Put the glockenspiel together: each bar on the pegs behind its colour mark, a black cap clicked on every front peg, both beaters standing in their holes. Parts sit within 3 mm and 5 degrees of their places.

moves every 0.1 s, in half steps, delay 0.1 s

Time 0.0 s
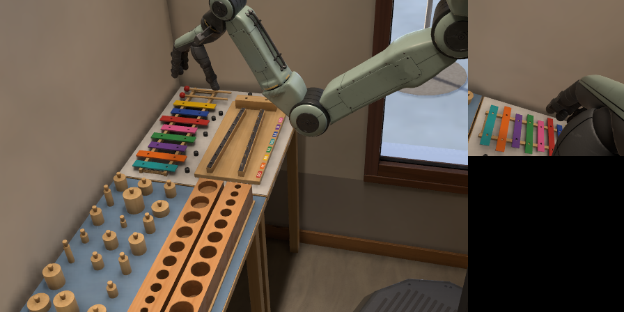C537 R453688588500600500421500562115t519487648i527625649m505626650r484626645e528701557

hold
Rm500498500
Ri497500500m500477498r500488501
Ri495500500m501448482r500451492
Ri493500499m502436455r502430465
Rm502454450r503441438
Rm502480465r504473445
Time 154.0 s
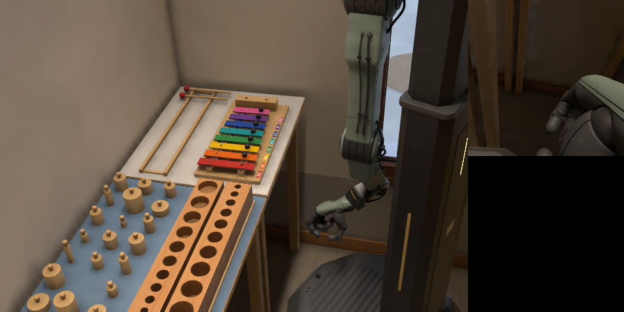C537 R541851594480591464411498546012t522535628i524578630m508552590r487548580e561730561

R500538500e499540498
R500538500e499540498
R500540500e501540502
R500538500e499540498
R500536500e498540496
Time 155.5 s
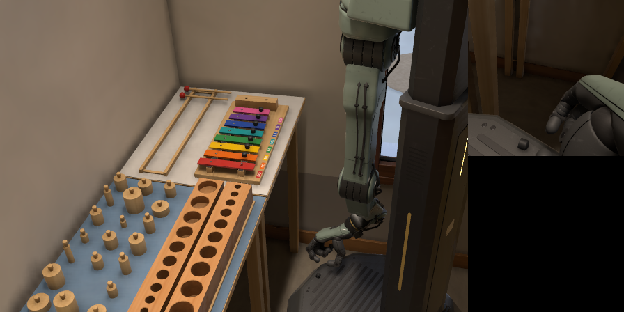C537 R541881595480591464411498546012t522535628i524578630m508552590r487548580e560762559

hold
hold
hold
R493506492500502500500
R487514484
R482518476500502500500
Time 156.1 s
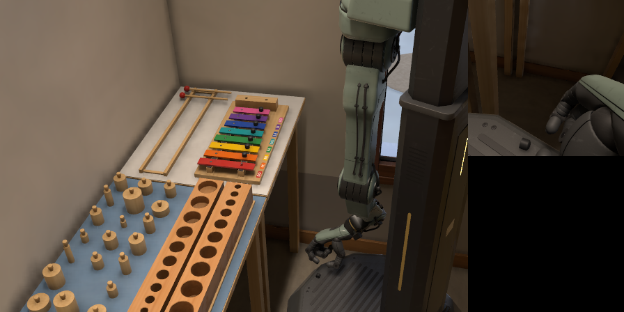C537 R540882593479591464411498546012t522535628i524578630m508552590r487548580e560763559

R480520477500502500500
R484520479
R492518489501502502500
R495516496
R497512499
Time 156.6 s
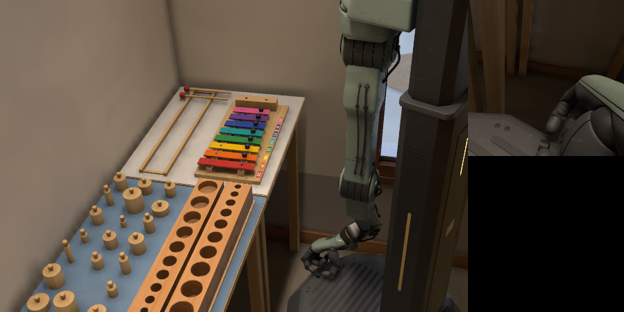C537 R536887588478591464412498548012t522535628i524578630m508552590r487548580e560763560

R499506498
hold
hold
Rt500501500i500499500
Rt500505500i500495500
hold
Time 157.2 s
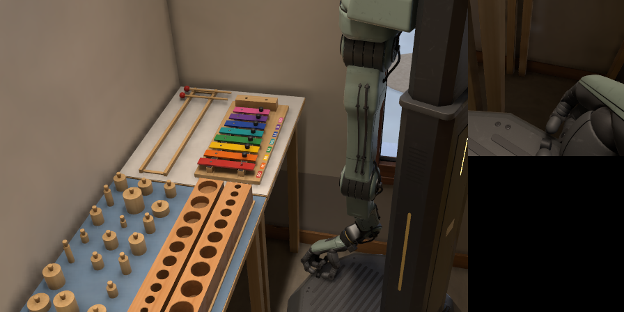C537 R535888588478591464412498548011t522535628i524578630m508552590r487548580e561763562

Ri500495500
Ri501495500
Rt500501500i501495500
Rt500501500i501495500
Rt500503500i500495500
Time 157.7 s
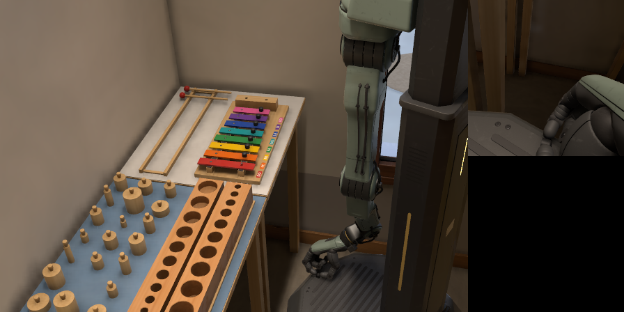C537 R535888588478591464412498548002t522540629i525570631m508552590r487548580e561763562

Rt500504500i500495500
Rt500501499i500498499m500500499r500500499
Rt501503498i501497497m500499496r500500496
hold
Rt501505498i501495498m500500496r500500496
